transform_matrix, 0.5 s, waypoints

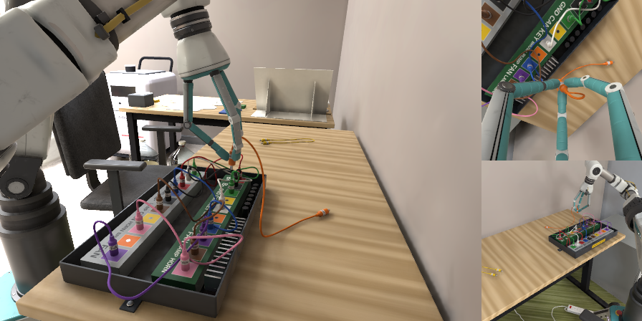R 400 -451 173, 27 -11 -96, 84 -46 29, 8, tips 0 -9 198, 9 5 199, -9 6 199. Base. Camera 187 -887 346, 44 82 -36, 89 -46 2
matrix: 0.474 0.838 0.270 0.400 0.880 -0.462 -0.111 -0.451 0.032 0.291 -0.956 0.173; gripper: 0.008; thumb: 0.000 -0.009 0.198; index: 0.009 0.005 0.199; middle: -0.009 0.006 0.199
base: 0.000 0.000 0.000

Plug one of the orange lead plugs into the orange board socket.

matrix: 0.446 0.828 0.340 0.377 0.895 -0.410 -0.174 -0.433 -0.005 0.382 -0.924 0.088; gripper: 0.010; thumb: 0.000 0.006 0.192; index: -0.011 -0.007 0.189; middle: 0.013 -0.007 0.189
